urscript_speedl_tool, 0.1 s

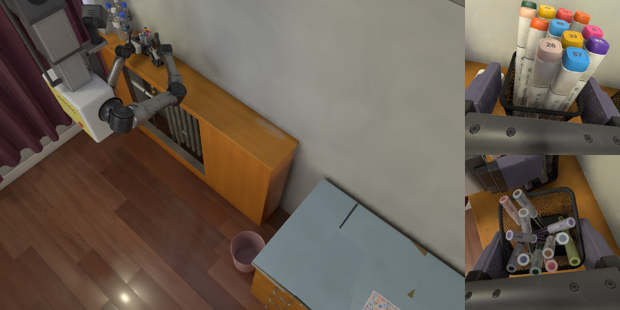R -449 1587 1695, -41 70 59, 81 -1 58, 79. L -548 1592 1807, 61 21 76, 78 0 -62, 93. Base. Camera 2597, 1 85 52, 100 -1 0

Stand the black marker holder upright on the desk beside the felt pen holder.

speedl(in_tool([0.000, 0.000, 0.000, 0.00, 0.00, 0.00]), a=5) # right
rq_move(57) # right
speedl(in_tool([0.000, 0.000, 0.000, 0.00, 0.00, 0.00]), a=5) # left
rq_move(57) # left
set_base([0.000, 0.000, 0.00])
